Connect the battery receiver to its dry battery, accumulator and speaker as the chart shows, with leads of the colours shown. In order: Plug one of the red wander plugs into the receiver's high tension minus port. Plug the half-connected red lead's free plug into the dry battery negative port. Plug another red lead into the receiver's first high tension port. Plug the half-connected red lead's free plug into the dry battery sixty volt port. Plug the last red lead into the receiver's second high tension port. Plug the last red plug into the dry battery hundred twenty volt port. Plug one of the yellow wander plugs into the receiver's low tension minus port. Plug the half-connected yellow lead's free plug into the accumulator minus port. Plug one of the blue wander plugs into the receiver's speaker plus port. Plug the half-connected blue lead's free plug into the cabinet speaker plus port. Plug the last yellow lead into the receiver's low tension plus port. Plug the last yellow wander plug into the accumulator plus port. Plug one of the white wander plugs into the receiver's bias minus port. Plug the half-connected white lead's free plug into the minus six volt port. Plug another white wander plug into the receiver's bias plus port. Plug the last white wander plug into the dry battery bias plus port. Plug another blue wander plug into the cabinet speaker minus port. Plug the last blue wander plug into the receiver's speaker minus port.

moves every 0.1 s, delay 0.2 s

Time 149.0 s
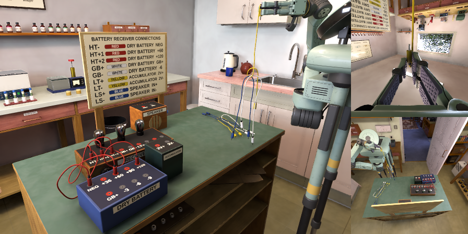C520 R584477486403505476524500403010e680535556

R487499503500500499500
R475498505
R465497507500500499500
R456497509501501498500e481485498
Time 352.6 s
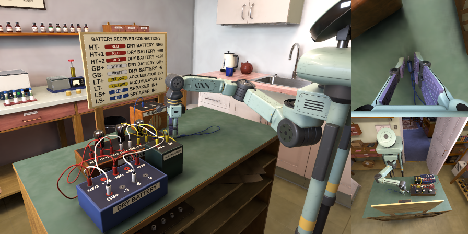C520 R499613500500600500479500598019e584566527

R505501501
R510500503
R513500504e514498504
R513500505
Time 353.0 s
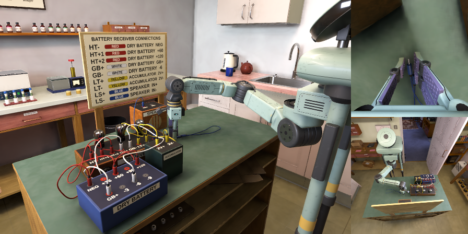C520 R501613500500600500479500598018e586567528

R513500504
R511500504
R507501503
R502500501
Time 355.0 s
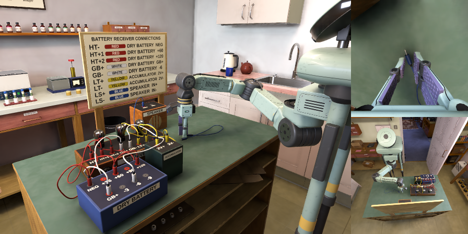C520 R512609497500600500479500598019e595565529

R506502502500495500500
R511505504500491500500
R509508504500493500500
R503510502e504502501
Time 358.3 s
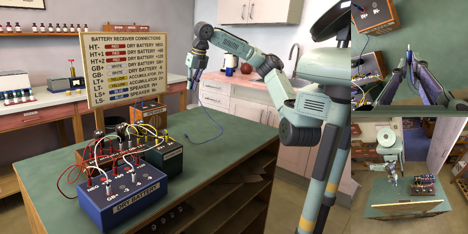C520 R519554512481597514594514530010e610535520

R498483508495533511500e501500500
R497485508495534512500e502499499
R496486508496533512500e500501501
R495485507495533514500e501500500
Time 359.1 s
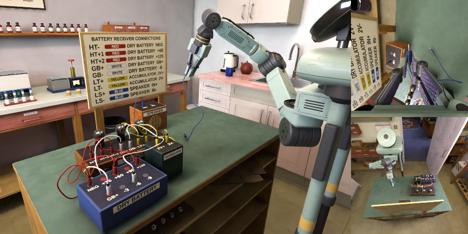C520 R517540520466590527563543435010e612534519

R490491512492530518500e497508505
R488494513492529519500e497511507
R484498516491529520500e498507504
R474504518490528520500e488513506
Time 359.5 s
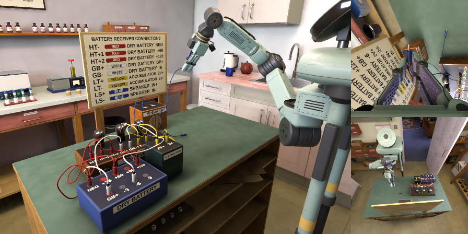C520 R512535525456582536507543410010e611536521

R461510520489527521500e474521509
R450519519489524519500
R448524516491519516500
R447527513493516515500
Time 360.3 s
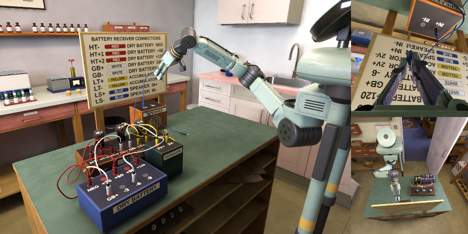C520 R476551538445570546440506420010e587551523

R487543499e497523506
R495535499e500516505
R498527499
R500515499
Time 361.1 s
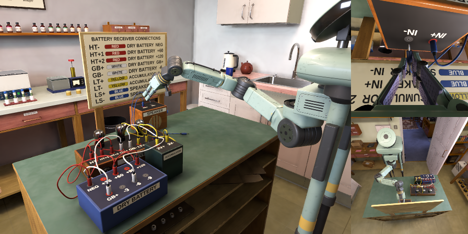C520 R466575539444568547436500423010e584562526

R502501499505500506500
R504502498511500512500
R505503497513500515500
R504502497511500514500
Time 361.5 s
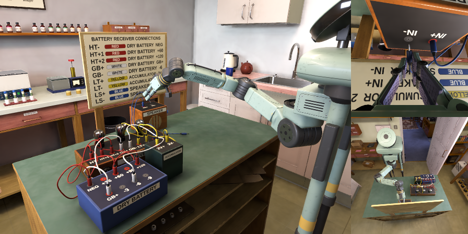C520 R466575538438559552436500423010e588565528

R503503497507500508500e511507504
R502504498
R502503499
R502503499
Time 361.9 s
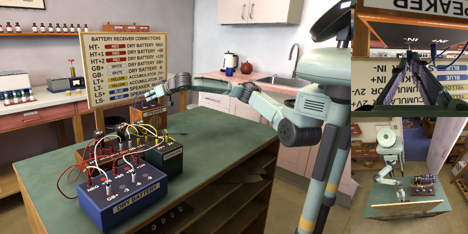C520 R468576537431544558436501423010e594569530

R501503499
R500502500
hold
hold
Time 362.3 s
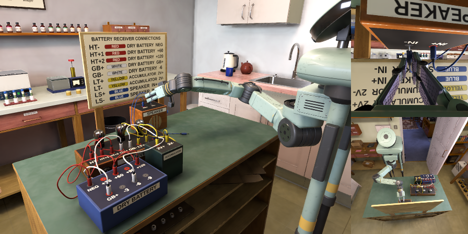C520 R468577537431544558436501423010e594569530

R501502499
R503501498499500499500
R504500497495500495500
R504500497491500490500
R503500498489500487500
R502501498488500485500e484482492
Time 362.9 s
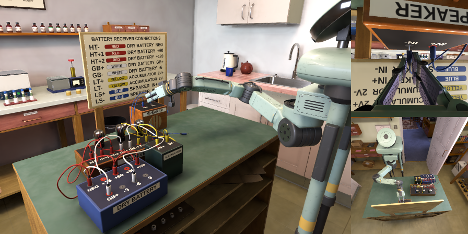C520 R469577536434552555436500423011e593567530

R502501499487500484500
R501501499486500483500
R500501501486500482500
R499502501487500483490
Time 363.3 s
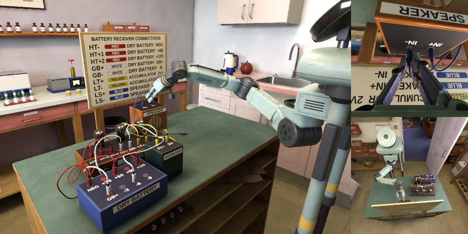C520 R470577536447572544436500423011e585561526

R499505500491500489500
R499509500
R500508500
R500507500499500499500
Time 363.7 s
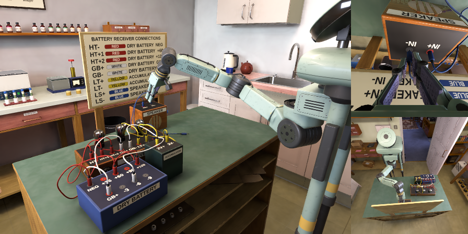C520 R469577536462587532436500423011e576559521

hold
hold
hold
hold
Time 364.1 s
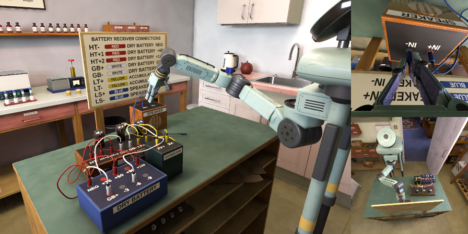C520 R469577536462586532436500423010e576559521

R500510500
R500513500
R499515500
R499516500
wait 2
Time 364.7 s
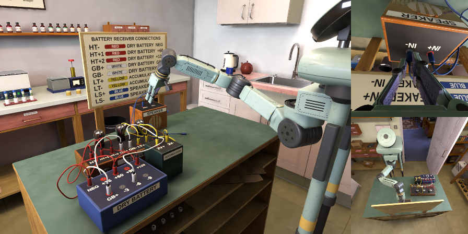C520 R469579536461586533436500423010e576560522

R500508500499500499500
R500504500500500500504
R500502500501500500500e504498501
R500499500e504497500
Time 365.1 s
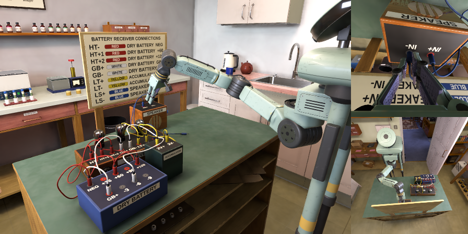C520 R469579536461586533436500424010e577560522

R500499500500500500500e501498500
hold
hold
hold
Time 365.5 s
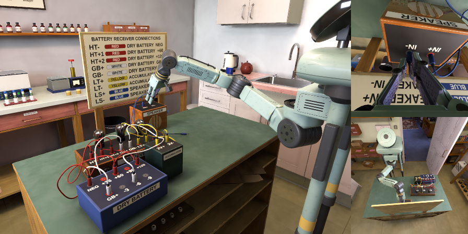C520 R469579536461586534436500423011e578559522

hold
hold
R500499500500500500510
R500499500500500500508
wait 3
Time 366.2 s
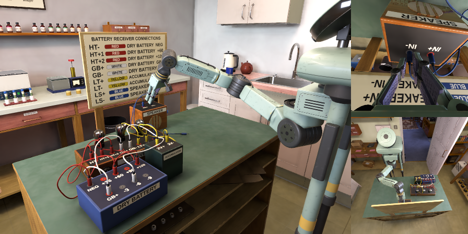C520 R469578536461586534436500424019e578559522

hold
R505492495500500500506
R511484491
R517475486
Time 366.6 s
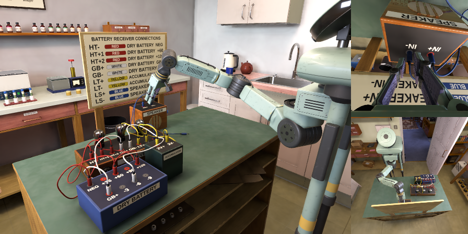C520 R471576535461586533436500424020e578558522

R521470483
R523463480499497497500e511479496
R525463481499494494500e507475493
R530478480498491490500e509483496
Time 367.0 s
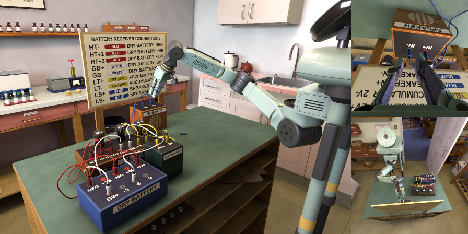C520 R480562527462587532438501422025e583552522

R535498479497489487500e512495502
R540513479496488487500e516505508
R542521478495487487500e520508510
R538528480494486487500e523503508
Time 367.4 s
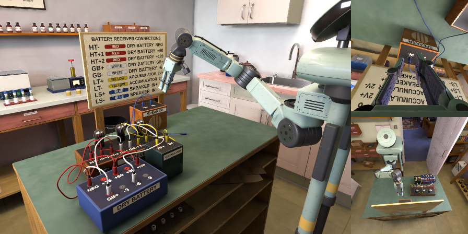C520 R496562518472593523453508412025e588548523

R530535485494486487500e518506507
R519544490494486487500e511509506
R510551495493486488500e505513506
R506555497493487489500e500517506
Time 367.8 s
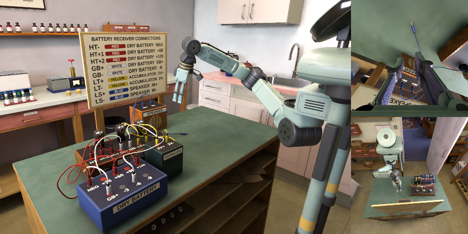C520 R507575512485598513471508405025e597551526

R504553498493488491500e500512504
R503546499495490493500e500513504
R502538500497494495500e498515504
R500530500498497498500e499515504
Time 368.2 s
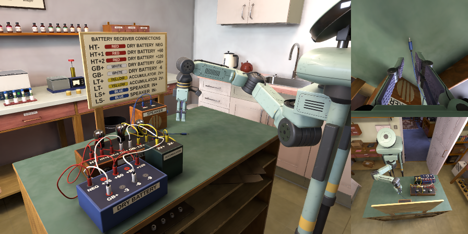C520 R509600511498600501490501400025e597558528

R499521500e501511503
R500512500
R500503500500500500500
hold
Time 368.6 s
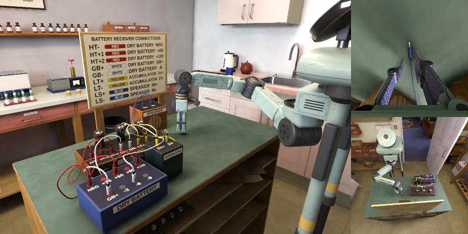C520 R509608511499600500492500400025e597563529

hold
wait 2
R500504499500495500493
R499508498500491499500
R499511498500493499500
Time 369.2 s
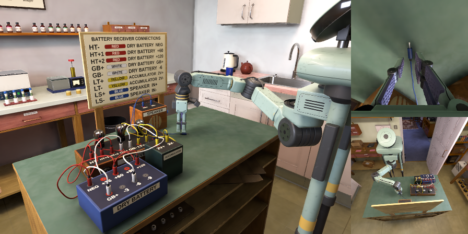C520 R509609511499600500495500400023e596563530

R500511499
R500509499
R500505500
R500502500
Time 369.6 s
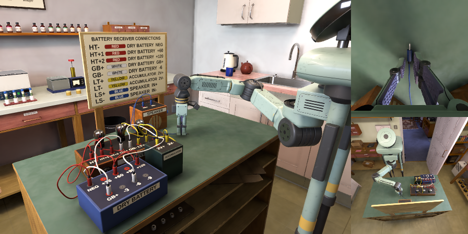C520 R509613511500600500501500400018e596566530

hold
R500500500500500500491
R500500500500500500482
hold
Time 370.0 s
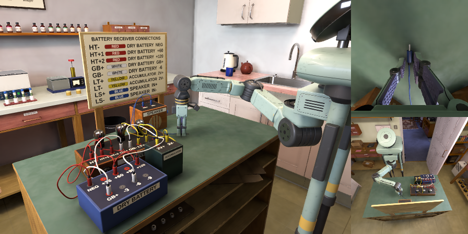C520 R509614511500600500501500400017e596566530

hold
hold
hold
hold
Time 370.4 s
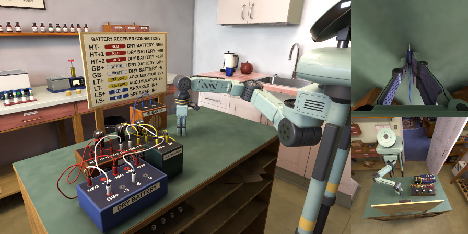C520 R509614511500600500501500400010e596566530

hold
R500488500
R500474500e500486497
R500461500501501501500e501478495
R500451499502503503500e503475494
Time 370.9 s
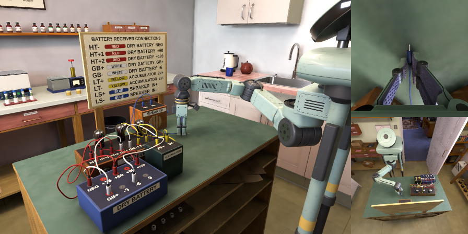C520 R509610511500600500501500400010e596563529

R499444497504506508500e507472493
R498439495507510512500e511468491
R495438491508512514500e511466489
R490442486507512515500e506468487
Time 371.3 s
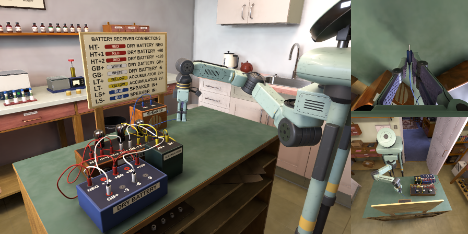C520 R508588510491600505494505400010e599551526

R479458474507512516500e492479488
R466474462506512517500e475491490
R458485455506512517500e461502491
R457492454505511518500e458503488
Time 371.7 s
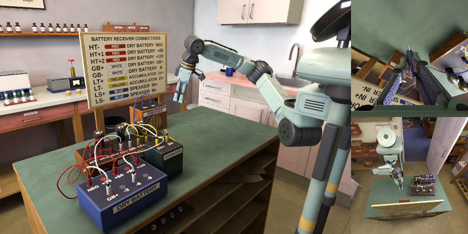C520 R499565498468592521471512405010e595541521

R458496454504510518500e457505485
R460501455504510519500e458507484
R472524468503510519500e476511494
R487546482502509518505e492517505
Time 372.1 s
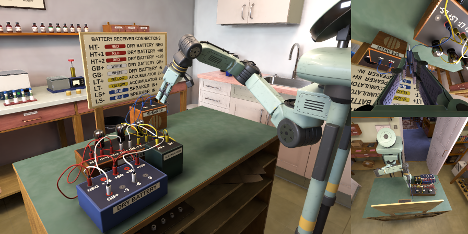C520 R481562478450580534452508412010e576543514

R502551490501505512500e500519510
R511544492500502505500e502517509
R513534492500500502500e501513506
R510524493500500500500e500508504
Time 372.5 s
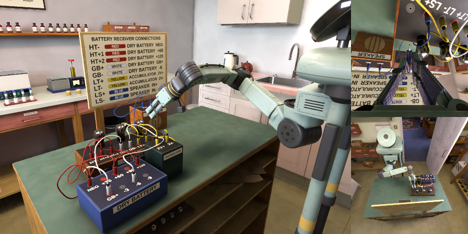C520 R479579472440568541444500417010e574549517

R506513496
R502504499
hold
hold
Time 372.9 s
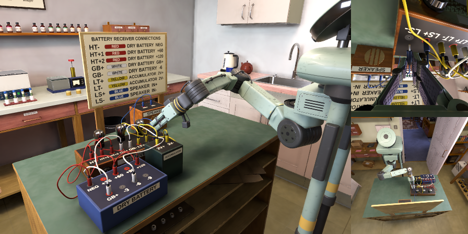C520 R483588470439568541444500417010e574552518

hold
R502501498505500507500
R504502497509500513500
R505502497511500516500
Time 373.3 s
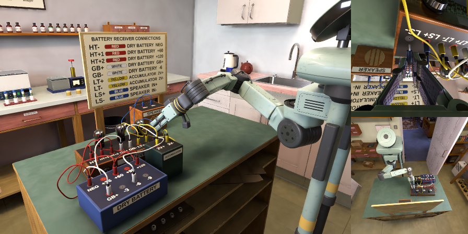C520 R483588470437564543444500417010e574551518

R505502497510500515500
R504503497506500509500e498496497
R502504498e498497497
R502504498
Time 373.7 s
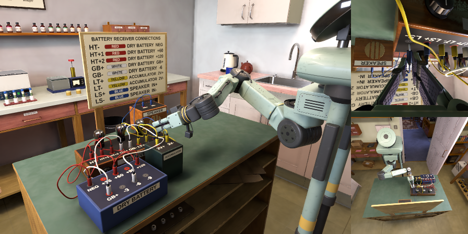C520 R485589469426544550444500417010e573550517

R502503499
R501503500
R500503500
hold
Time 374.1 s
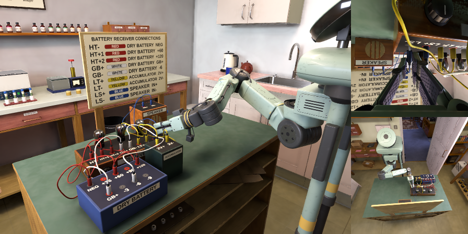C520 R486590468426544550444500417010e573550516

hold
R502502499
R504501498
R505500497497500494500
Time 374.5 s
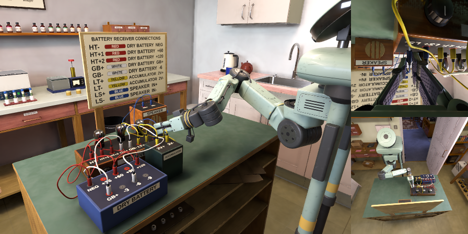C520 R486590468425543551444500417010e573550516

R505500497493500488500
R504500498490500485500e504502503
R503500499489500484500e503502503
R502501499488500483500
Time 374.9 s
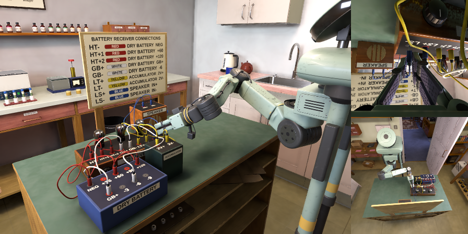C520 R487590467434560545444500417011e574551517

R501501500488500482500
R500501500488499481500
R499502501488499482490
R499506501492500488500e495504499
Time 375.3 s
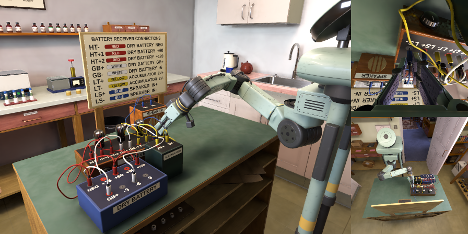C520 R487590467451580534444500417011e572554517

R500510501
R500509500
hold
hold
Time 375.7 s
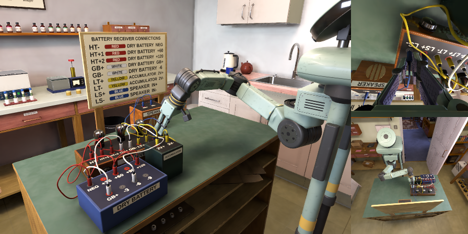C520 R487591468458586528444500417010e571555517

R500510500499500498500
R500513501498500497500
R500514501
R500515501
hold
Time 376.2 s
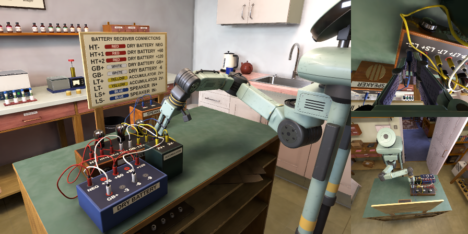C520 R487592468459587527444500417010e570556517

hold
R500508500500500499500
R500504500501500500504
R500501500501500500500
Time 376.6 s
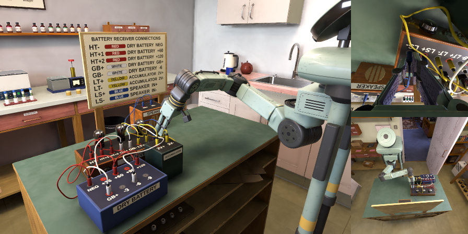C520 R487592468459587528444500417010e571556517

R500499500
R500498501
R500498501500499501500
hold
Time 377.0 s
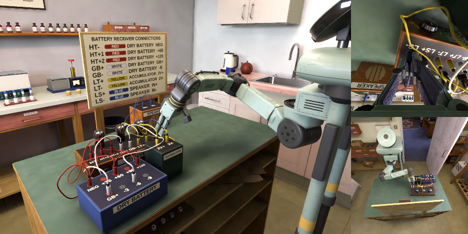C520 R487592467459587528444500417011e570555517

hold
hold
hold
R500500500500500500500
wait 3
R500500500500500500510
R500500500500500500508
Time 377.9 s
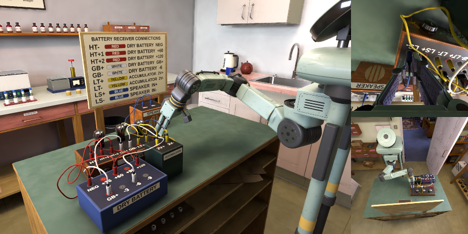C520 R487592468458587528444500417011e571556518

hold
hold
hold
hold
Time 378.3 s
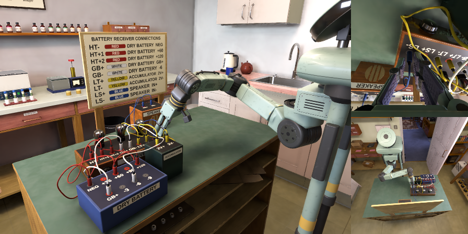C520 R487592468458587528444500417019e571556518

R505493497501501500521
R510485494
R515478490
R518474487
R521469485500500501500e506481495
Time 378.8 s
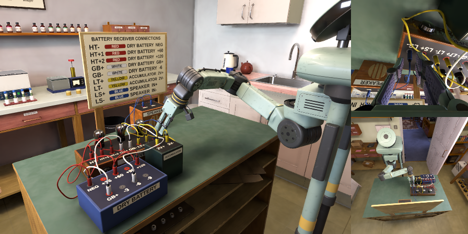C520 R492585464458586529444500417039e571553517

R522465485501500502500
R517461488503500503500
R511460492504500504500
R508465494504501505500
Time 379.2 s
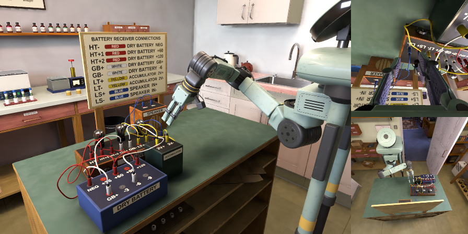C520 R500569459455584531444500417040e574544514

R508474495503501505500e506483493
R507492495503500504500
R506506496
R503508498501500501500
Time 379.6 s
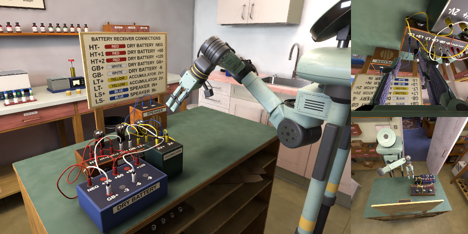C520 R503561456449579535444500417040e576537511

hold
hold
hold
hold
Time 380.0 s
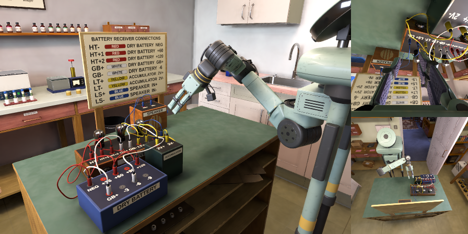C520 R504562456449578535444500417040e576538511

hold
hold
hold
hold
